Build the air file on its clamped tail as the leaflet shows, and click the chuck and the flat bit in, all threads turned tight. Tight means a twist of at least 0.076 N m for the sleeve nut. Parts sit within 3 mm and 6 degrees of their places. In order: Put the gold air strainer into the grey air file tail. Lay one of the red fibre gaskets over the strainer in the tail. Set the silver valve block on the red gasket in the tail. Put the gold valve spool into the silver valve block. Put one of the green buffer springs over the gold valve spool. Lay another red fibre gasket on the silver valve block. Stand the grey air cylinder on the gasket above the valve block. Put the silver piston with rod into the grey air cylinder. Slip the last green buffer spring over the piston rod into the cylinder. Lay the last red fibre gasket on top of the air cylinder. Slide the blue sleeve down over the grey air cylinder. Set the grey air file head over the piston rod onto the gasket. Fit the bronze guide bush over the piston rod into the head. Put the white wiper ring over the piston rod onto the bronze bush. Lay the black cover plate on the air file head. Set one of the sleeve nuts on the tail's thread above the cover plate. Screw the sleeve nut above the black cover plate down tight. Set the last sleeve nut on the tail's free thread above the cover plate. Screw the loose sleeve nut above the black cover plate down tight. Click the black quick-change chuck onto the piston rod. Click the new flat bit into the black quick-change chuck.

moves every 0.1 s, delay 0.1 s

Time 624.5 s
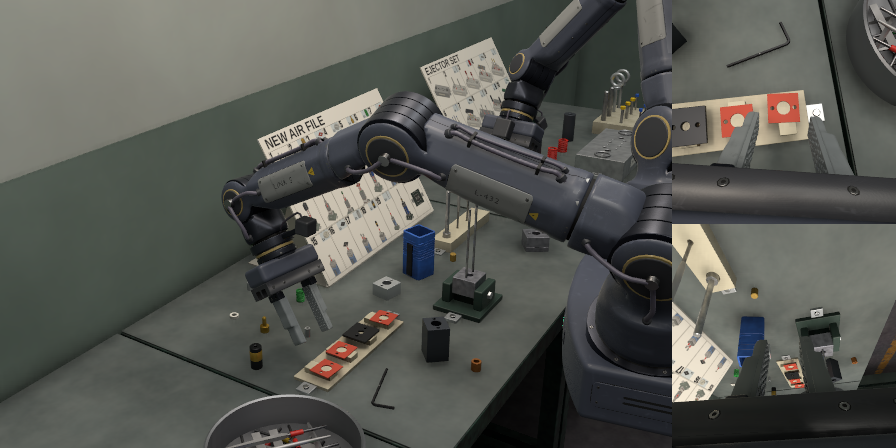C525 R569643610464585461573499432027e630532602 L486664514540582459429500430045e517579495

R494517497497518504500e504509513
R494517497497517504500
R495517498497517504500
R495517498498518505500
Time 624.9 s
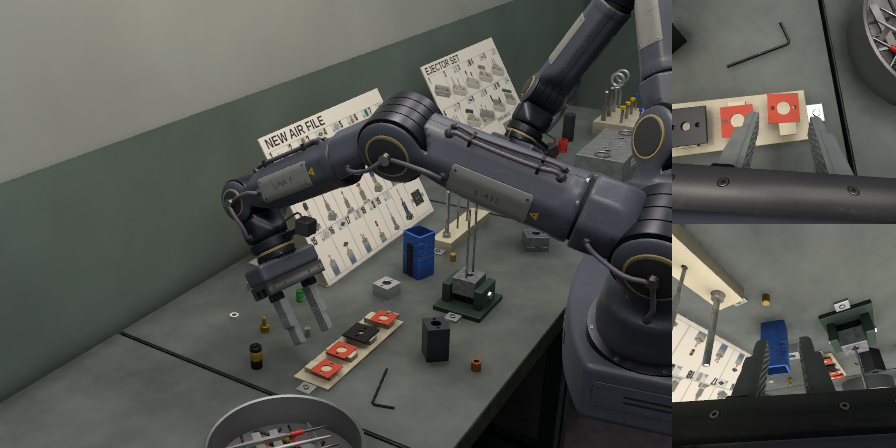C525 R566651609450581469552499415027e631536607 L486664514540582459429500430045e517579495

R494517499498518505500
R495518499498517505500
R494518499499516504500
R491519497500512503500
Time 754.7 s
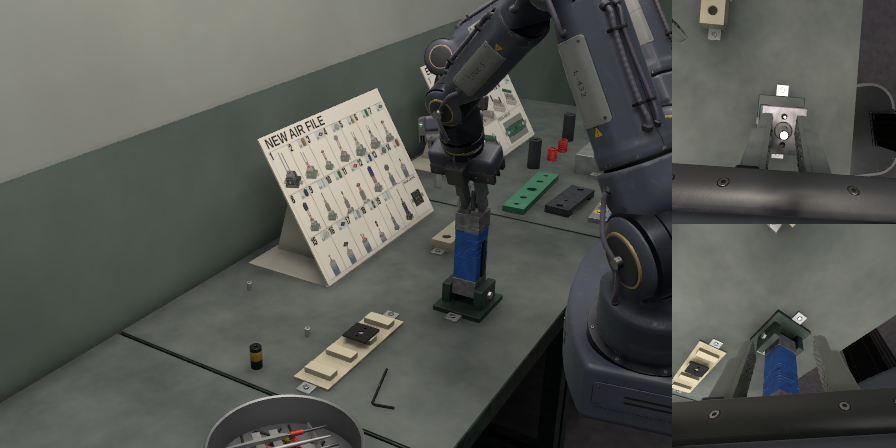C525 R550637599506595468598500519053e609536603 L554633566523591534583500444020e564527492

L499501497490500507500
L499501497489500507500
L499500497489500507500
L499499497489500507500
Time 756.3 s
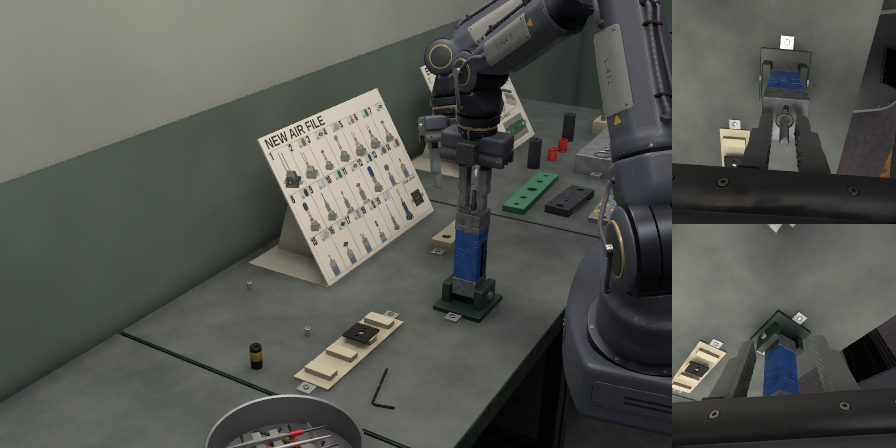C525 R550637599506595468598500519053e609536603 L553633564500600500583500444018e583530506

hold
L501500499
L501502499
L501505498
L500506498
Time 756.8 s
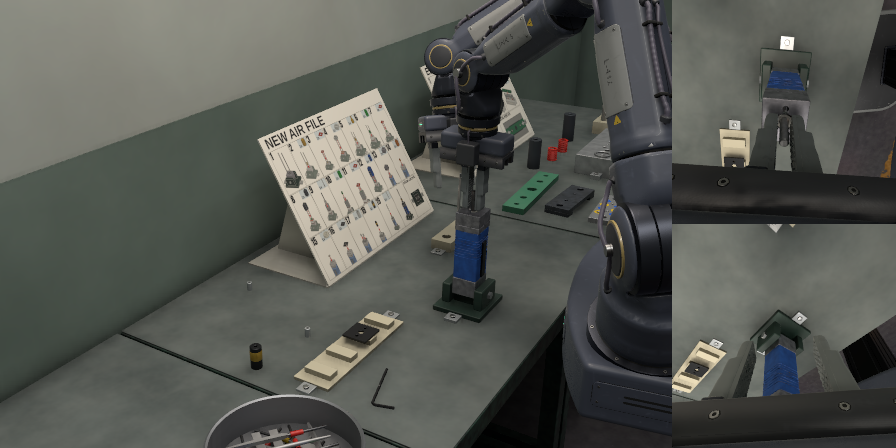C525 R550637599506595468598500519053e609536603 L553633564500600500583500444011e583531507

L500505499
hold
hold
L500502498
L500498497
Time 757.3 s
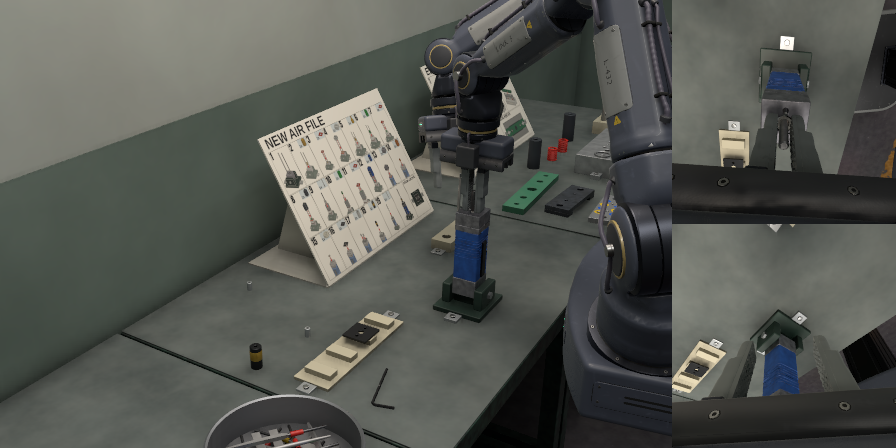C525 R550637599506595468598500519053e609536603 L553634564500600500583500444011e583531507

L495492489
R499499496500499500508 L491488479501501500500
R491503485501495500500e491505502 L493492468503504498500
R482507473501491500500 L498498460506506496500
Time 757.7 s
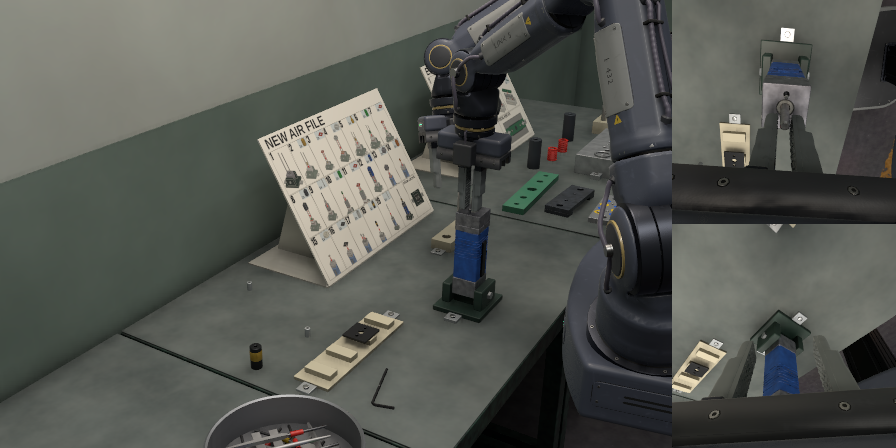C525 R550637599506595468598500520053e609536603 L550632560500600500583500444011e582529503

R475510464501488501500 L502503456508508494500
R472511460501486501500 L505506455508510494500
R471512459501485501500 L506507455508510494500
R470512458501485501500 L506507455507510493500
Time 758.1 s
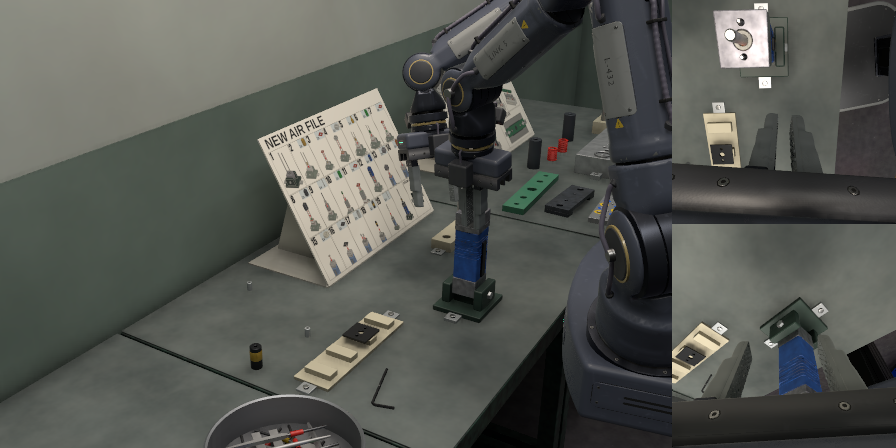C525 R539641585511595471593500537061e597541602 L550633542509599510575500434011e575522485

R470512457501486501500 L506507455507510493500
R470512458501486501500 L506506456507509493500
R470512459501485501500 L506505464506508494500
R470512458501485501500e463525477 L505504473504506495500
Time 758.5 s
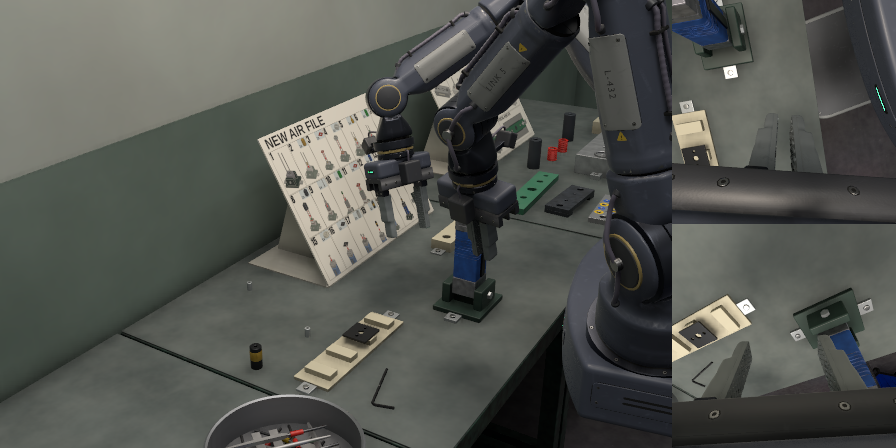C525 R525647567517596476583500556061e580549595 L551636522522596519565500424011e567521468

R470512458501485502500 L503502485
R469512459501485502500 L501500495500501499500
R470512459501485501500
R472514461501487501500
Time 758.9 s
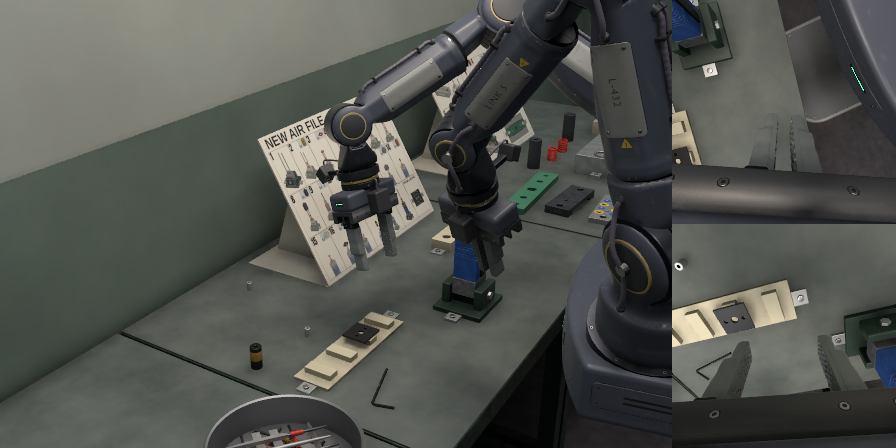C525 R510652550520596482567500574061e564559584 L552637515527594521561500421011e565521462

R482519471500491502500
R494522482500495501500
R500514493500498501500
hold
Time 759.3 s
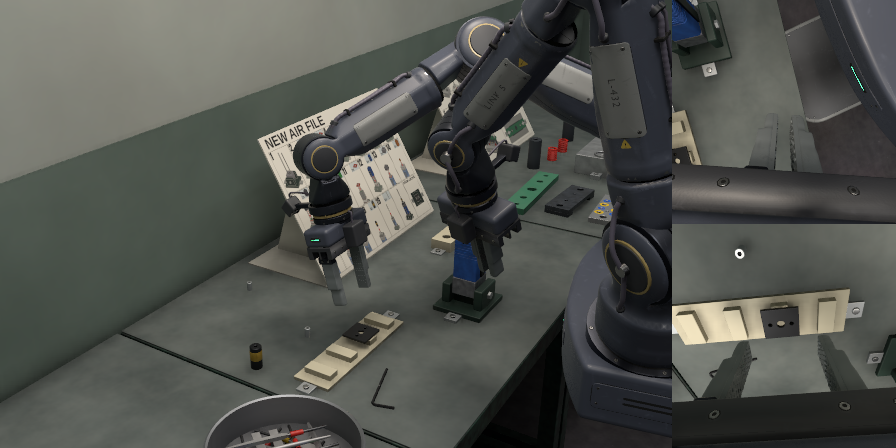C525 R501661537522596486556500583061e554570572 L552637515527594521561500421011e565521463

hold
hold
hold
hold
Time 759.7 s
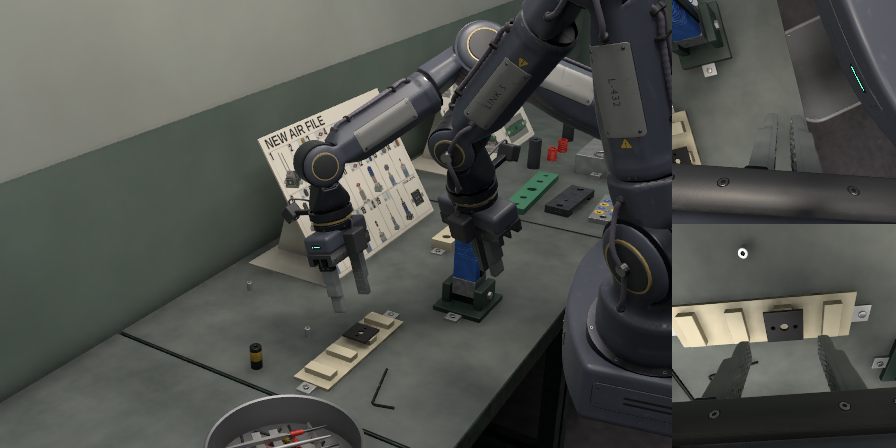C525 R501662536522597486555500583061e554571572 L552637515527594521561500421011e565521463

R501499501 L501500501
hold
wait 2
R504509499
R507518497
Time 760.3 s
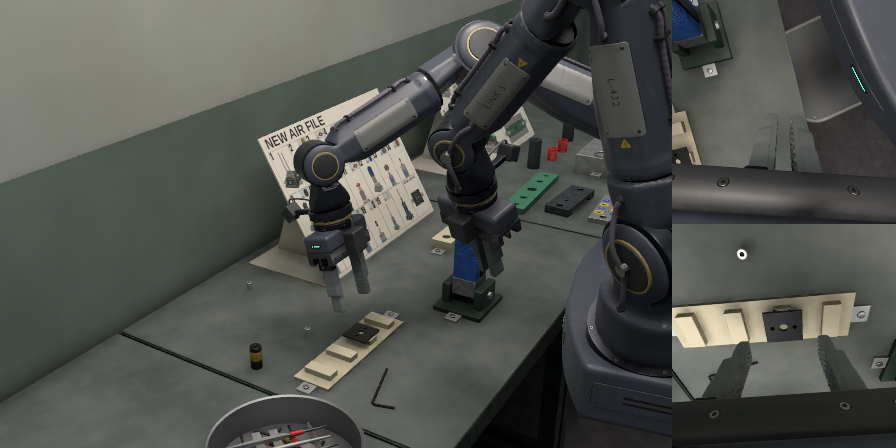C525 R501662537522597486555500583061e554571572 L552637515527594521561500421011e565521463

R508524496
R507525496
R506520497
R504513498
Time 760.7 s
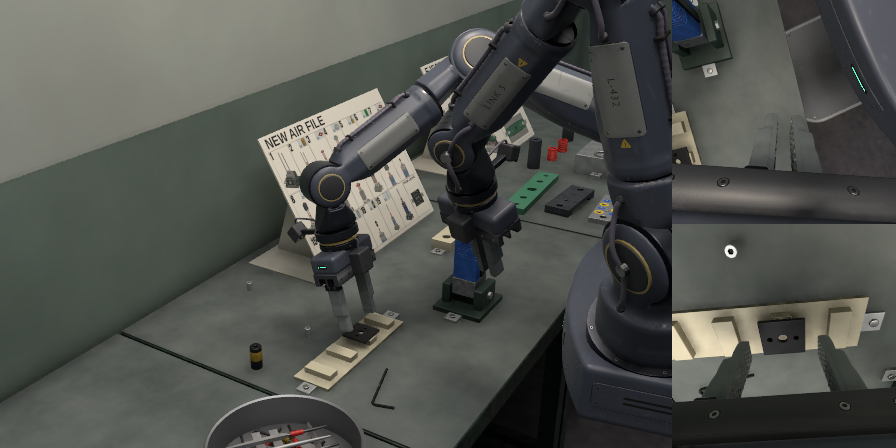C525 R504671535522597486555500583061e552574572 L552637515527594521561500421011e565521463

R503506499
hold
hold
R500499500500501500479
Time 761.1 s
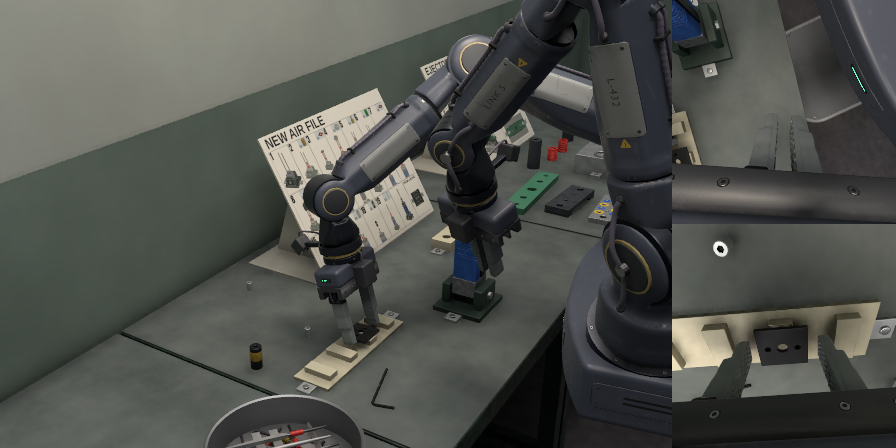C525 R505675534522597486555500583061e552576571 L552637515527594521561500421011e565521463

hold
hold
hold
hold
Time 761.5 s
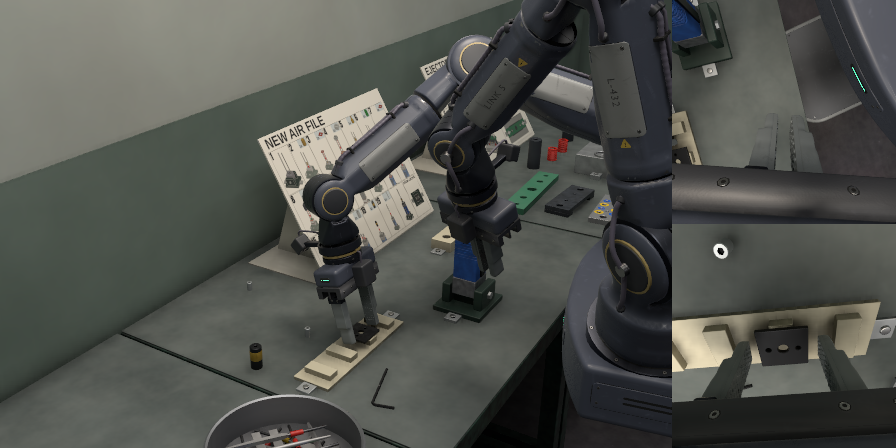C525 R505675534522597485556500583061e552576571 L552637515527594521561500421011e565521463

hold
hold
hold
R501499500500500500493
R501499500500500500504
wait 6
R502486501e503494505
R505471503
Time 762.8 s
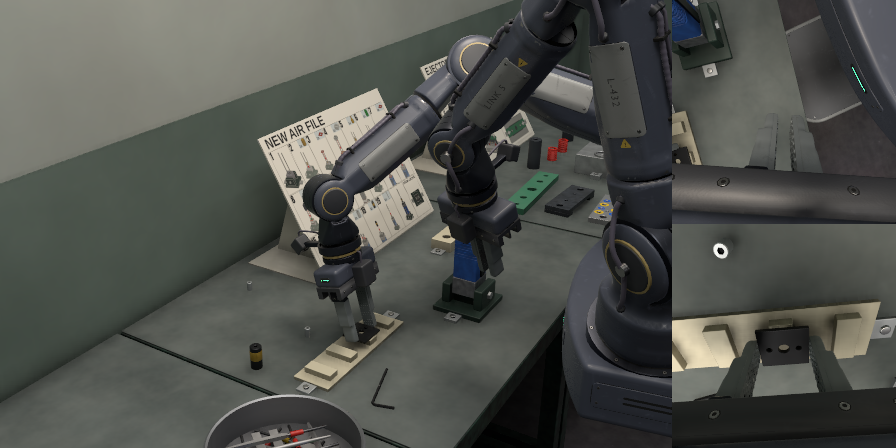C525 R505675534522597485556500583045e552576571 L552637515527594521561500421011e565521463

R513462508
R522462513
R526460517
R528461518
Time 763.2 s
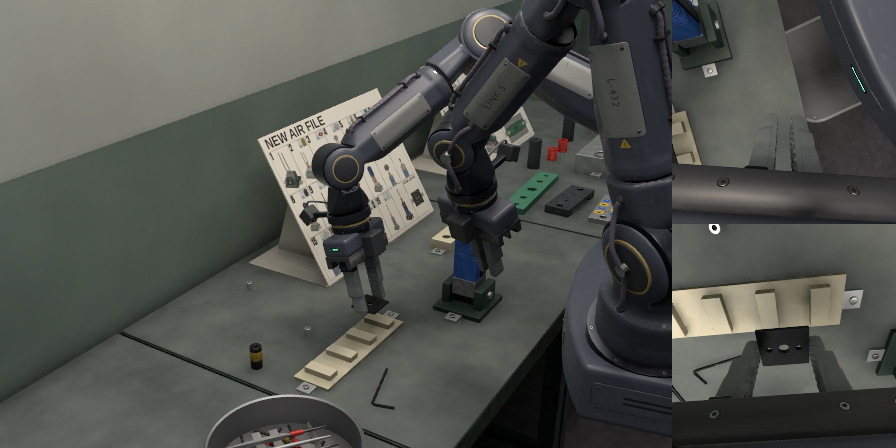C525 R510661537521597486556500583045e558564576 L552637515527594521561500421011e565521463

R528462518
R528461518
R528460518e532473518
R528460517
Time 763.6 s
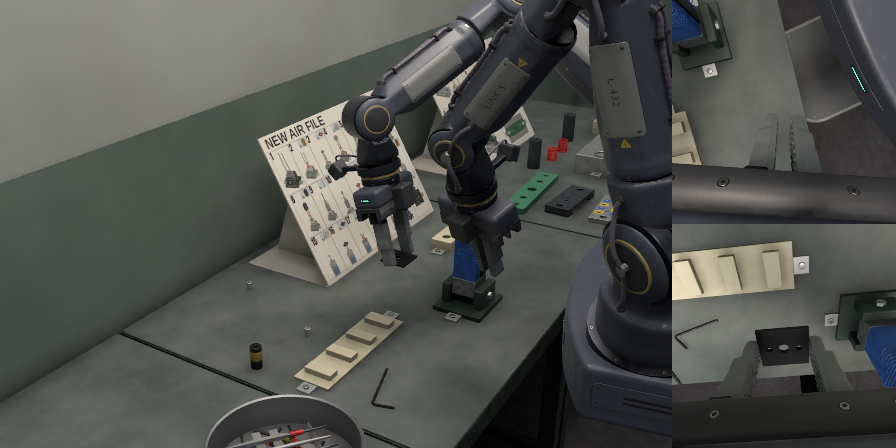C525 R522644545521597485556500583045e571549584 L552637515527594521561500421011e565521463

R528461518
R528462518
R530465519
R533468521
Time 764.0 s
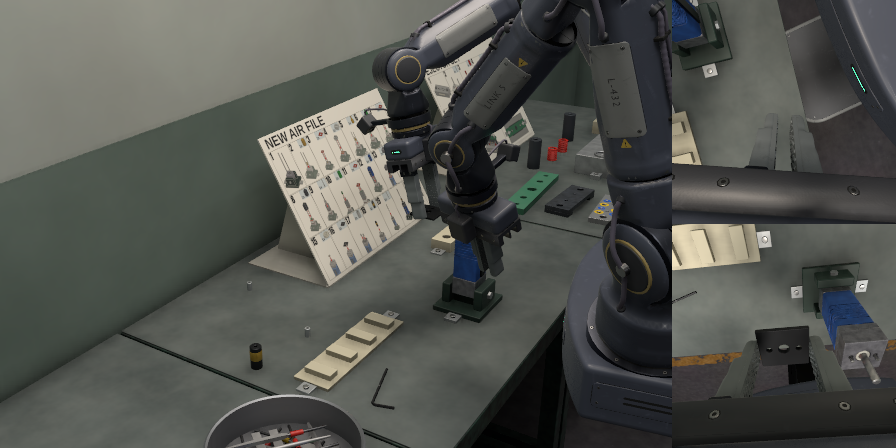C525 R534628552521597485556500583045e587538589 L552637515527594521561500421011e565521463

R536479523
R537490524
R527505517
R514516508
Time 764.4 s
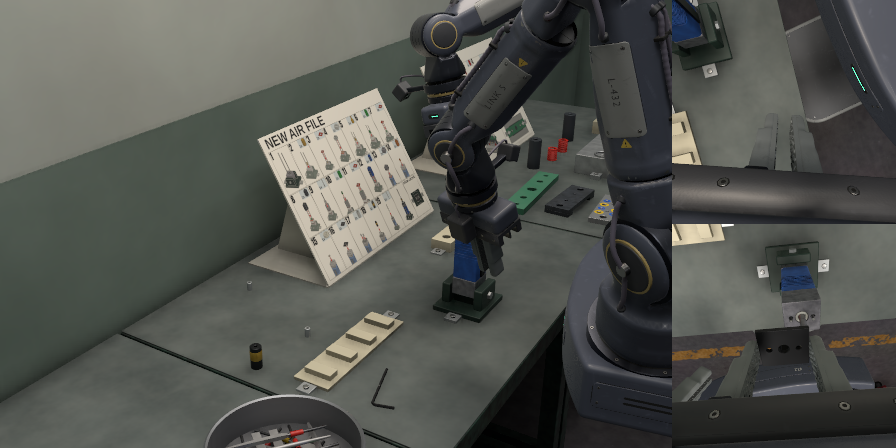C525 R550618562521597485556500583045e606530591 L552637515527594521561500421011e565521463

R505513503
hold
hold
R501499499
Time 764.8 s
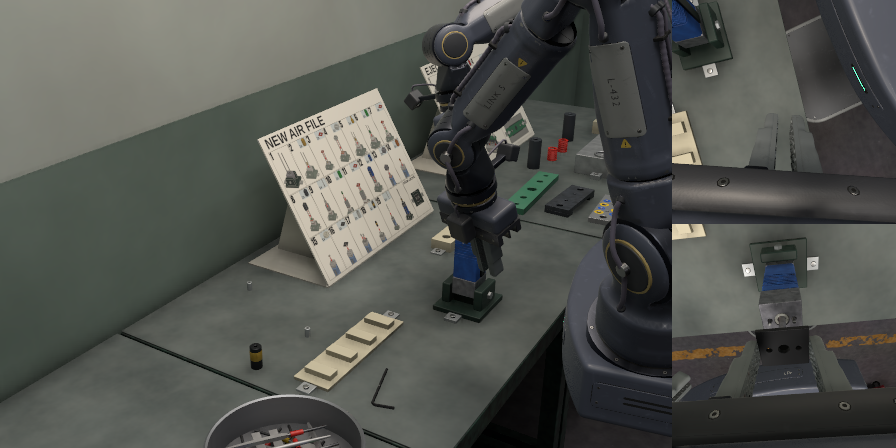C525 R553623564522596485556500583045e607530592 L552637515527594521561500421011e565521463

hold
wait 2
R500500499
hold
hold
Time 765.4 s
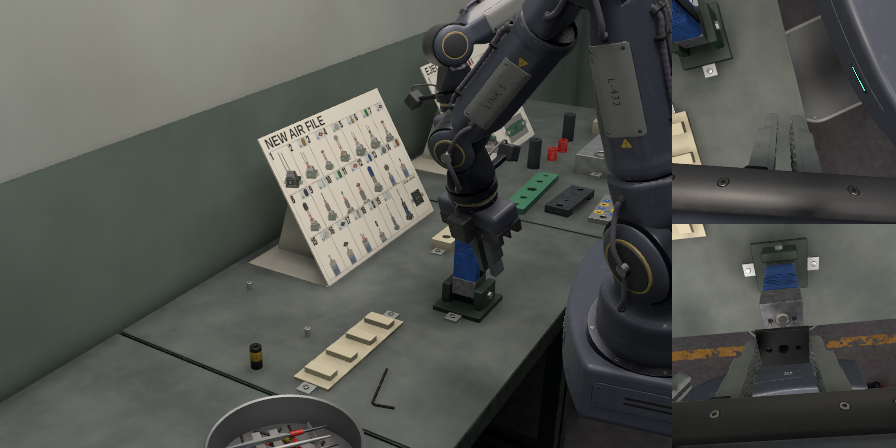C525 R553623564522597485556500583045e607530592 L552637515527594521561500421011e565521463

hold
R501503500
R501507500500499500500
R501510499
R501512499
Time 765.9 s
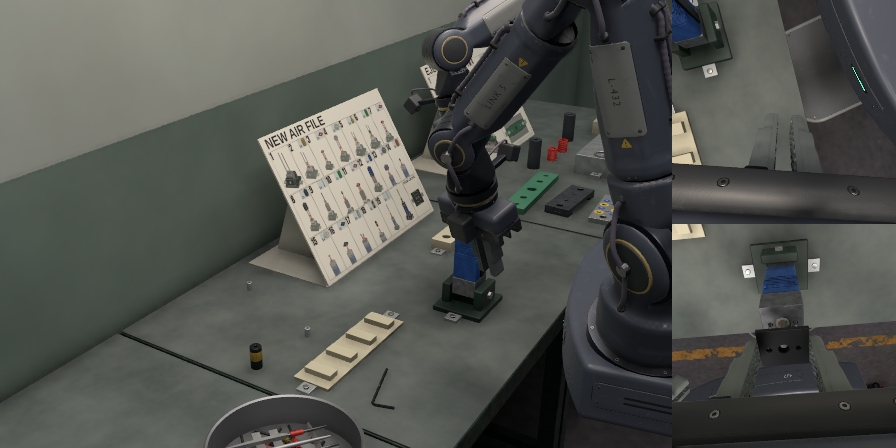C525 R553625564522596485555500583045e606530592 L552637515527594521561500421011e565521463

R501515500
R501516500
R500513499
R501508499
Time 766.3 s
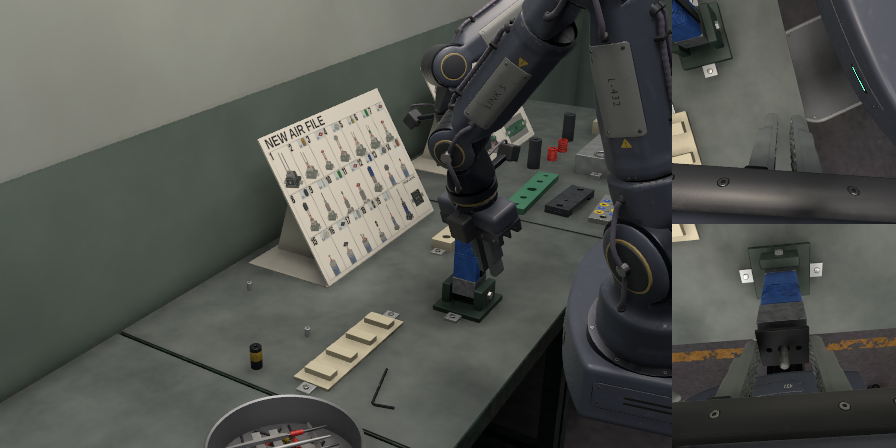C525 R553632564522596485555500583045e603532593 L552637515527594521561500421011e565521463

R501504500
hold
hold
R501500500500500500510 L489504504499505501514
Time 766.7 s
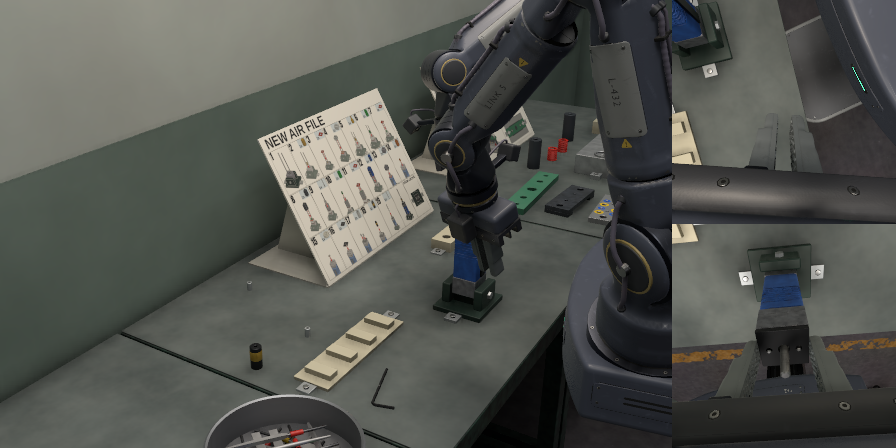C525 R553633564522596485555500583045e602533593 L552637515527594521561500421011e565521463

L476508508498510503500
L466511510497513504500
L462512511497515505500
L461512512497516505500
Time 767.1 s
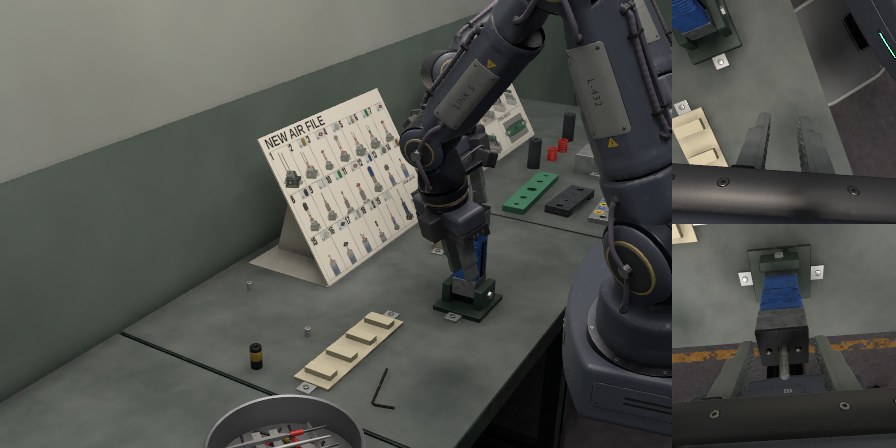C525 R553634564522596485555500583055e601533594 L541641519526596514548500412025e559524471

R501497499 L459513512498517506500
R501485499 L458513512498517506500
R503473501500502500500 L459513512499516506500
R510469508500507500500 L459513513499516506500
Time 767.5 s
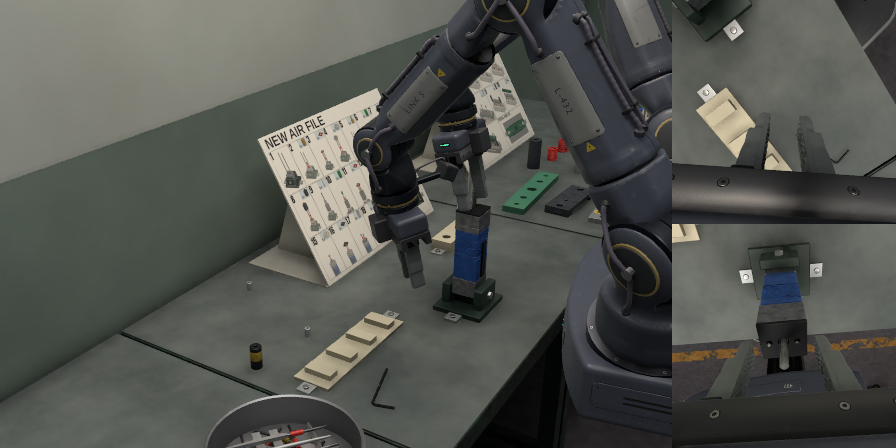C525 R553629564522596485556500583055e603532593 L522647526520598504524499403025e550531483

R517471516499513499500 L460512513499516506500
R522477521499516498500 L459512513500516507500
R523486523499517498500 L458513513500516507500
R524496523499518499500 L458513513500516506500
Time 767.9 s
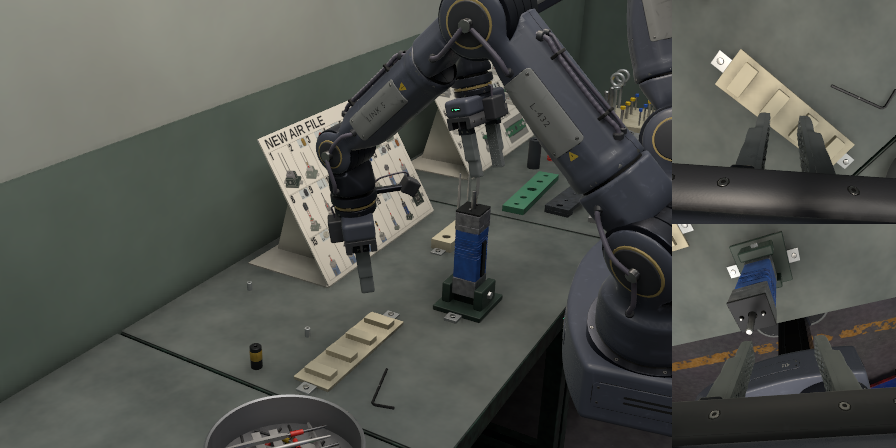C525 R561618571520596480571500571055e617527591 L504653532512599500499500400025e541540492

R524505523498517499500 L459512514501516506500
R525513525498517499500 L458513514502517507500
R525518525499517498500 L460515513502515506500
R525521525499517498500 L473519509501510504500
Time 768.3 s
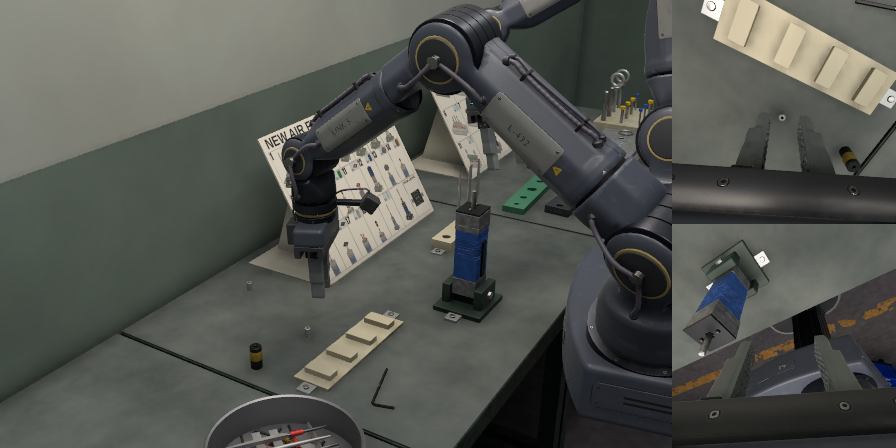C525 R571622582515595473587501550055e628525589 L486659539503600499474500403025e533552497

R525522525499517499500 L488521504501505503500
R526523525499517500500 L496513500
R524522524499516500500 L500503499
R520518521499514499500 L501500499500500500500
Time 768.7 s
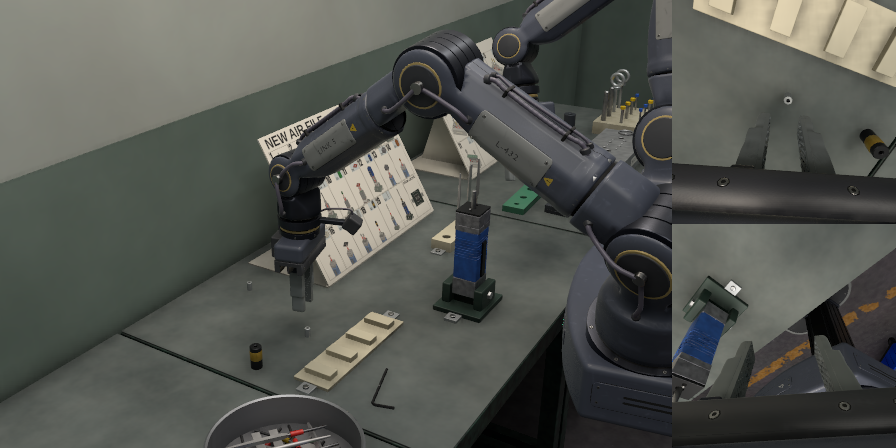C525 R583632593508594468597500526055e632525589 L481666541500600500468500405025e529560500

R515513516499511499500
R508507508500506500500
hold
hold
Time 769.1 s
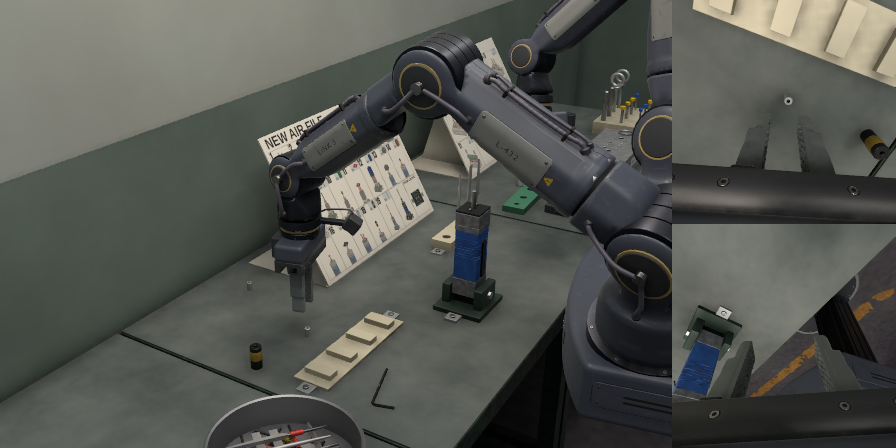C525 R588637599504594465599500512055e632526591 L481666541500600500468500405025e528560500

hold
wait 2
R500499498 L500498499
hold
hold
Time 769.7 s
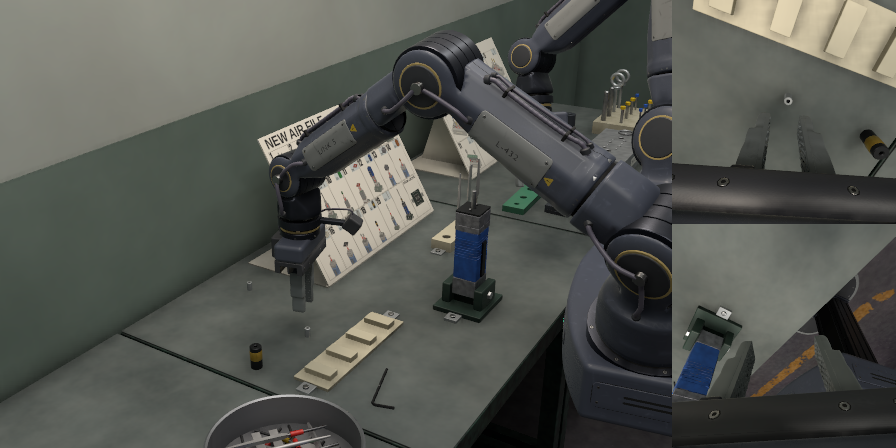C525 R588637598504594466599500512055e632525591 L481666541500600500468500405025e529560500

R501499499
hold
L501501498
L501508497
L500517496
L500524496
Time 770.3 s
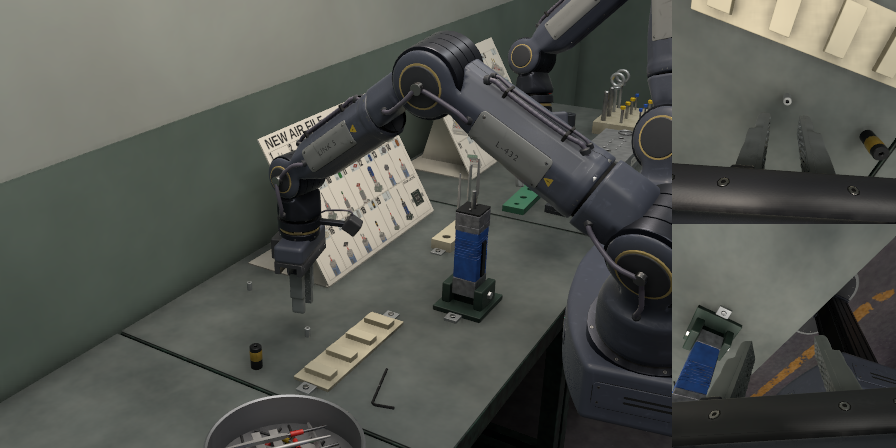C525 R588637598504594466599500512055e632525590 L481667541500600500468500405025e528561500

L500526498
L501521499
L501514499
L501506499
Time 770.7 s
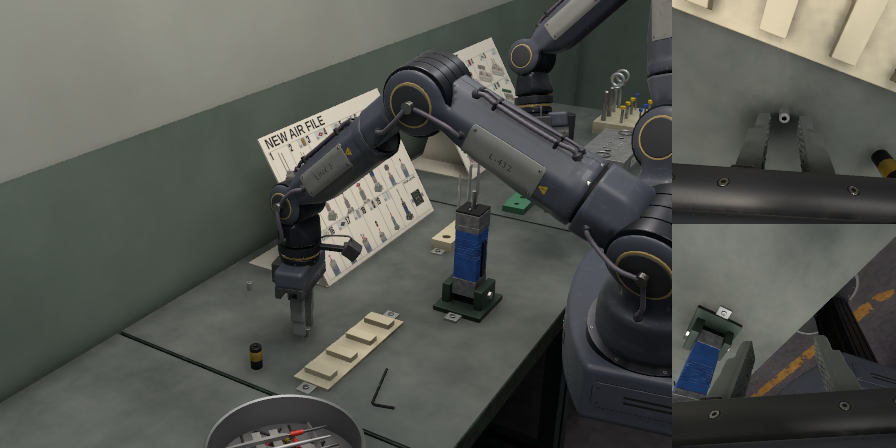C525 R588637598504594466599500512055e632525590 L481678540500600500468500405025e526567502

hold
hold
L500499499500500500475
hold
hold
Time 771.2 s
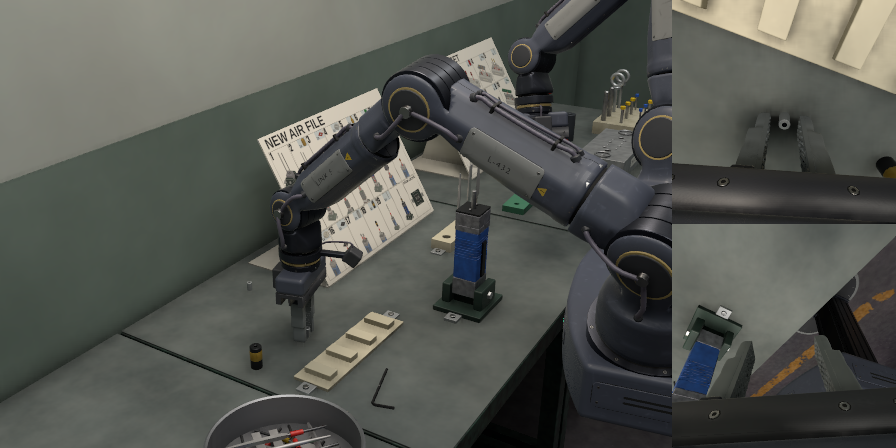C525 R588637598504594466599500512055e632525590 L480679540500600500468500405025e525568502

L501500499
hold
hold
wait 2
L501485499
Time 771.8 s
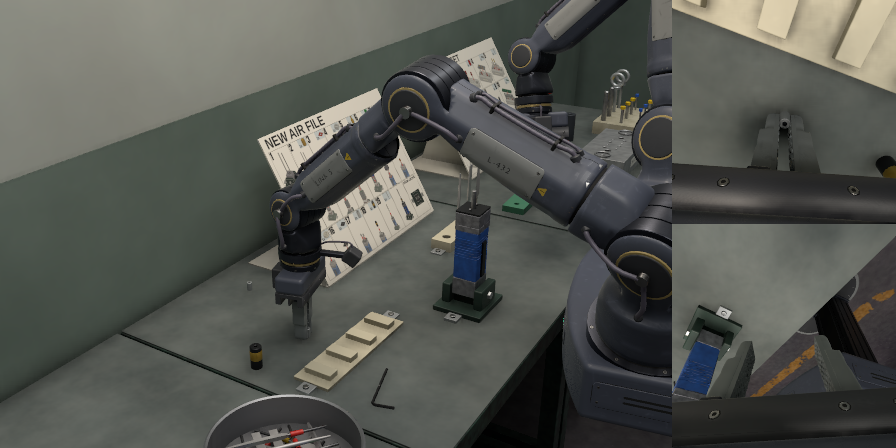C525 R588637598504594466599500512055e632525590 L480679540500600500468500405009e525568502

L504470500500501500500
L514463505500507500500
L525463510500513500500
L532463514500516500500
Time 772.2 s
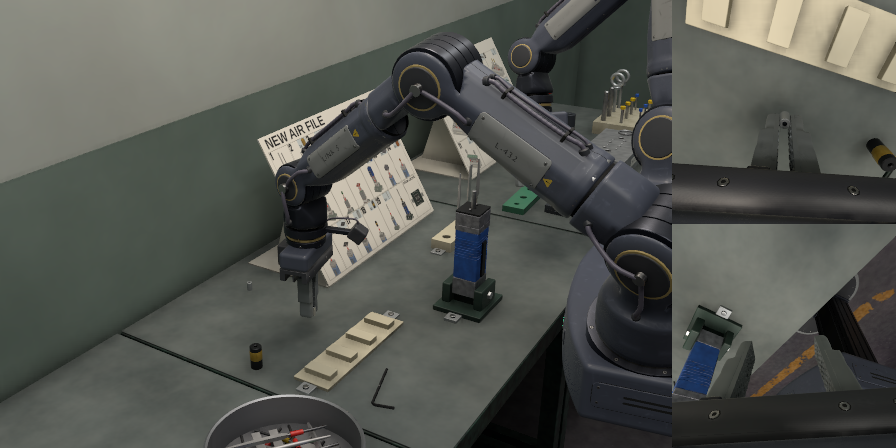C525 R588637598504594466599500512055e632525590 L485667542500600500461500408009e528561501

L535466514500518500500
L537466515500519500500
L538466515500519500500
L536467514500518499500
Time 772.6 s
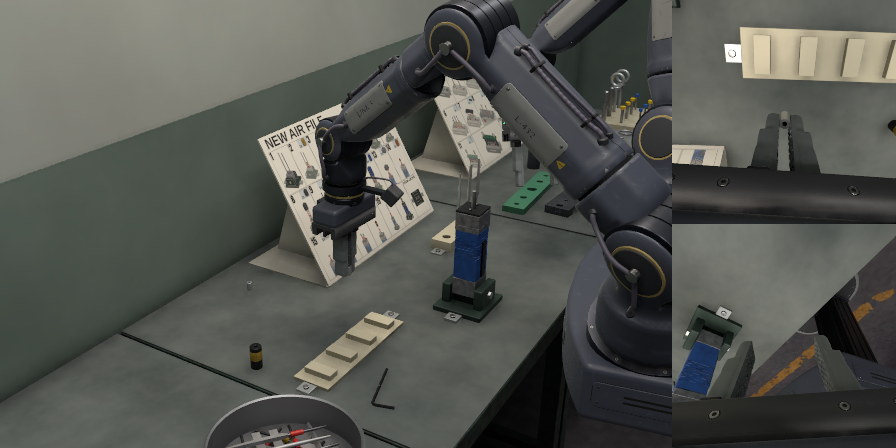C525 R588637598504594466599500512055e632525591 L500652548499600500437500422009e538547499

L536466514500518499500
L536467514500518500500
L537467515500518500500
L536467514500518499500
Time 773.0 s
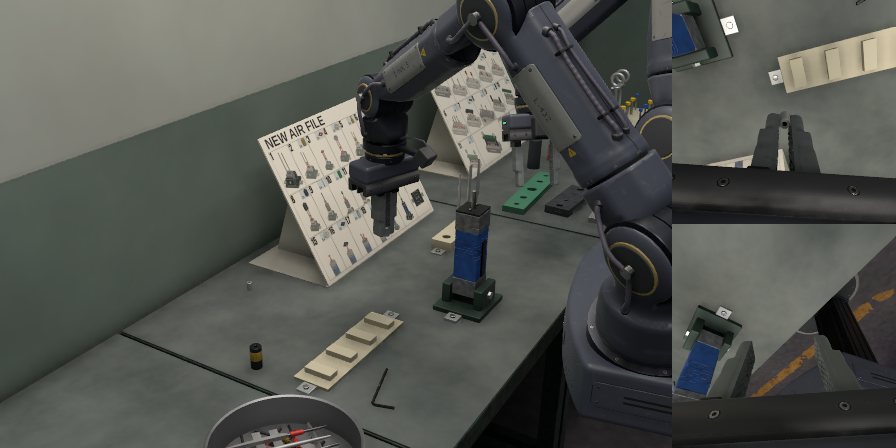C525 R588637598504594466599500512055e632525591 L516637554500600500418500442009e547538495

L536467514500518499500
L538470515500519500500
L540474516500519500500
L541482516500518500500
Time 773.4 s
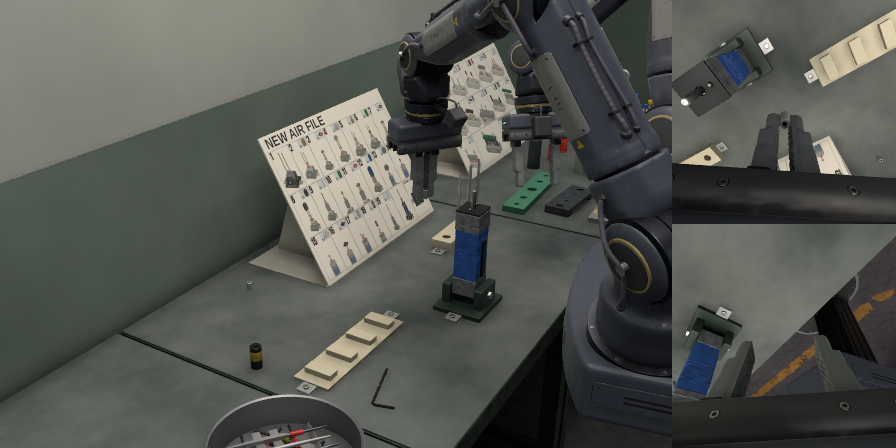C525 R588637598504594466599500512055e632525591 L533624560500600500405500468009e554532493

L542489517500517500500
L541500516500516500500
L536511514500514500500
L522521508500509499500
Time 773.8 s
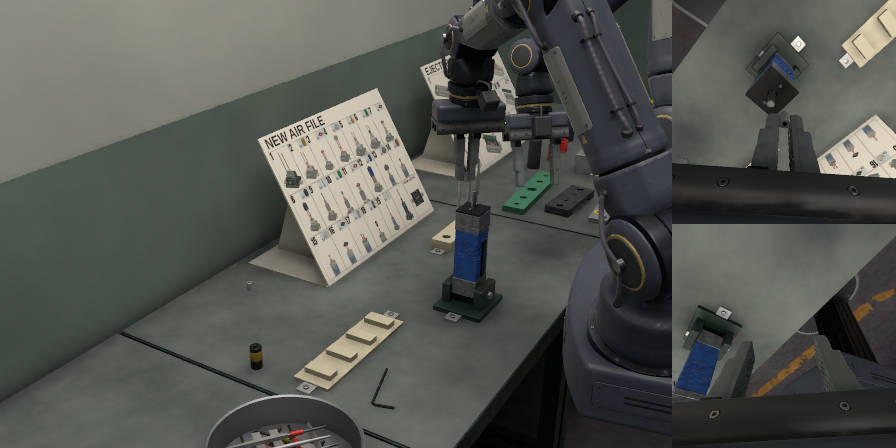C525 R588637598504594466599500512055e632525591 L551621567500600500400500493009e560531496

L507525501
L500517498
L500506498
hold
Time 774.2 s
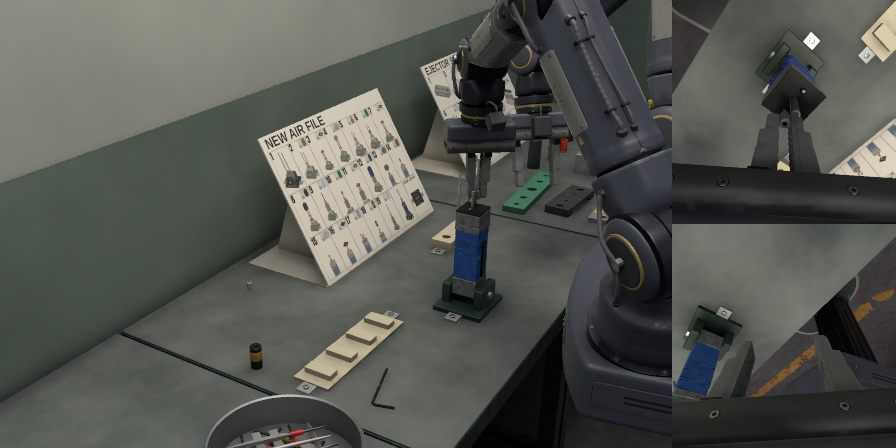C525 R588637598504594466599500512055e632525591 L555630569501600499400501498009e560533500

hold
L500502499
L500505499
L500506499
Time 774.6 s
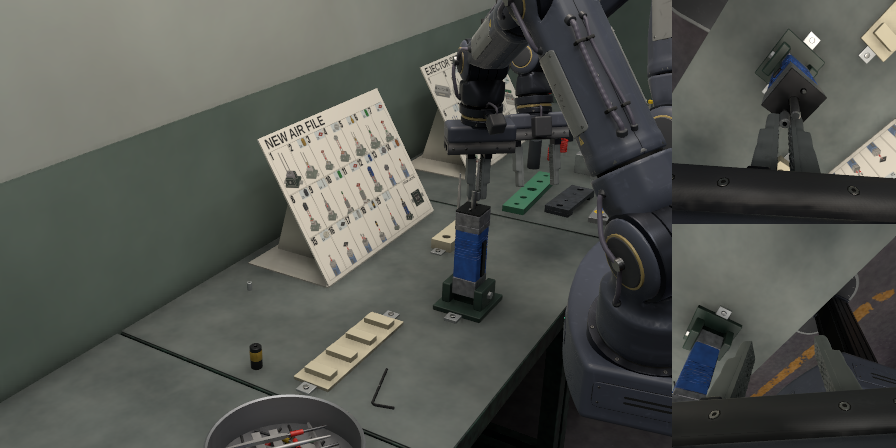C525 R588637598504594466599500512055e632525591 L555631569500600499400500498009e560533501

L501504499500503500500
L502502499501521500500
L503501499501539500500
L503501498500549500500
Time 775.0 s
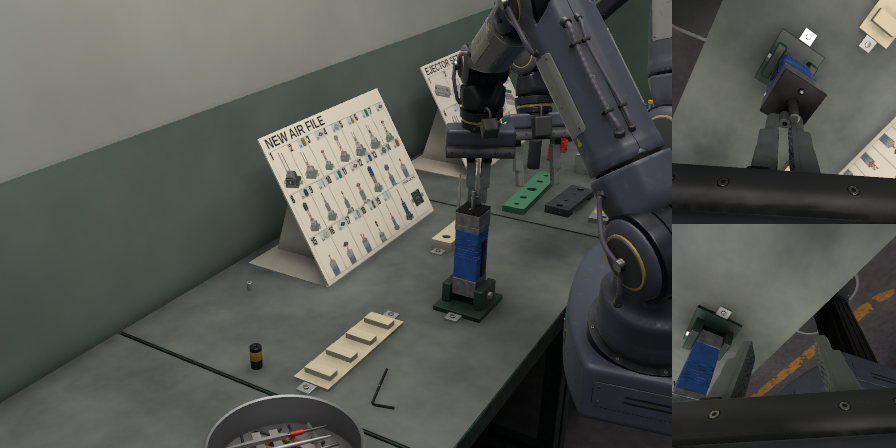C525 R588637598504594466599500512055e632525591 L555632569500600500402500518009e559534501

L503501497500551500500
L502501497500550500500
L502501497500549500500
L501501497501549500500
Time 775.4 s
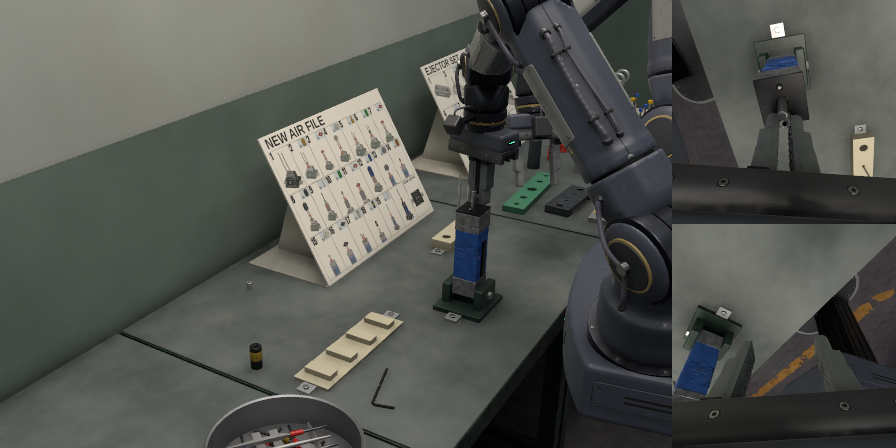C525 R588637598504594466599500512055e632525591 L556632568500600499441501581009e552537499

L501501497501546500500
L500499498500530500500
L500497499
hold
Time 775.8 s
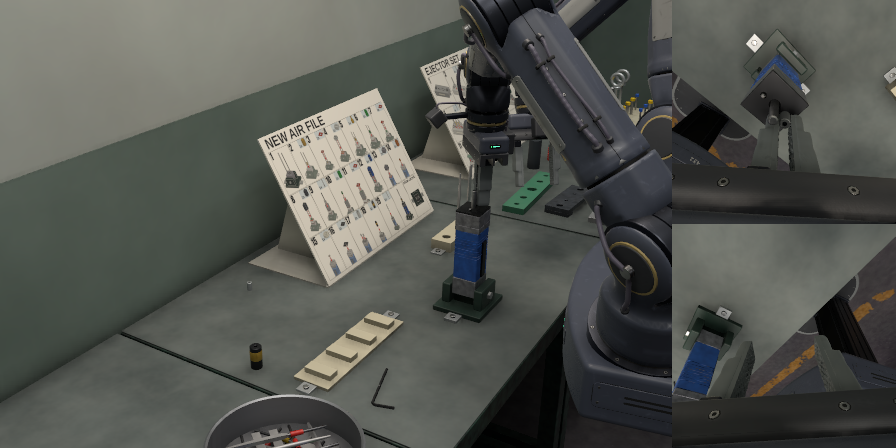C525 R588637598504594466599500512055e632526591 L556632567500600499490501600009e547539498

hold
hold
L499499500501500500510
L499499500501500500506
hold
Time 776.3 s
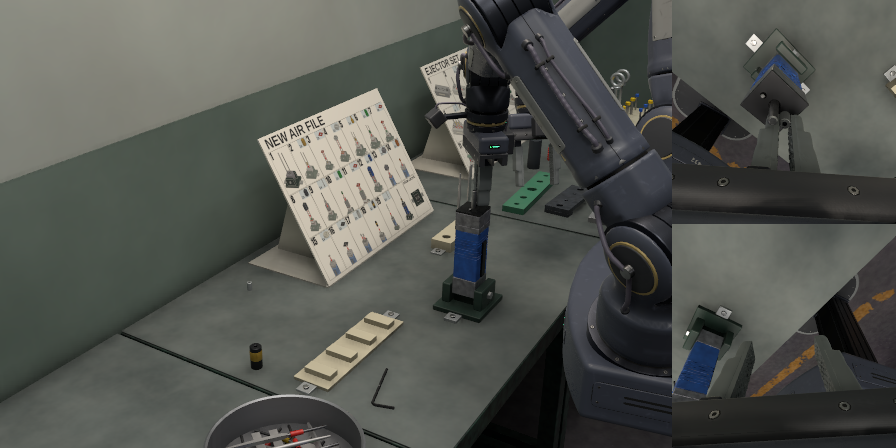C525 R588637598504594466599500512055e632525591 L556632567500600500491500600009e547539497

hold
hold
L501499498
L501499498500496500500
